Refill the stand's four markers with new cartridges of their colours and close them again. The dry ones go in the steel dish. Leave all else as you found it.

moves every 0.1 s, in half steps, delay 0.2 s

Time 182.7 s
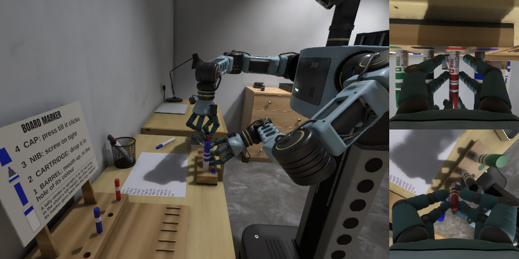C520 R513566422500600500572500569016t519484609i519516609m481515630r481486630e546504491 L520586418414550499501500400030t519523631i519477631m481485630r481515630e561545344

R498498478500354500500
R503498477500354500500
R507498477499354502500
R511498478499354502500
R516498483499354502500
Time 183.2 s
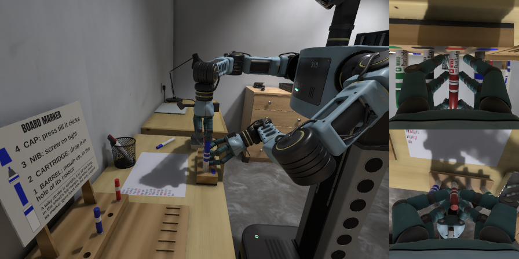C520 R512566418501600500478500598016t519484609i519516609m481515630r481486630e546505486 L520586418414550499501500400030t519523631i519477631m481485630r481515630e561545344

R519498486500354500500
R523498490500354500500
R525498493500354500500
R526498500500354500500
R526498504500354500500
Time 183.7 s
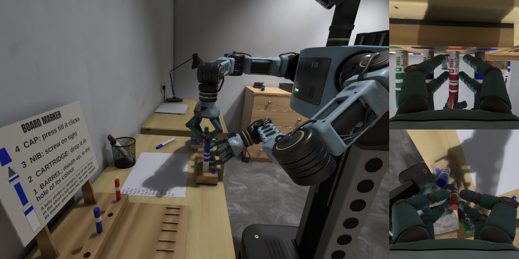C520 R515566414500600500405500531016t519484609i519516609m481515630r481486630e546505484 L520586418414550499501500400030t519523631i519477631m481485630r481515630e561545344

R524498510501354498500
R523498513501354498500
R517498516501362498500
R513498512500400500500
hold
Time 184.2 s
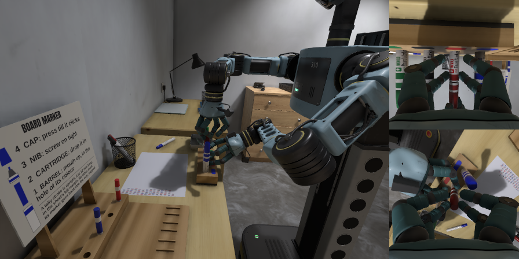C520 R519566415500600500425500434016t519484609i519516609m481515630r481486630e546505487 L520586418414550499501500400030t519523631i519477631m481485630r481515630e561545344

R505498504500480500500
hold
hold
hold
Rm500509500r500491500
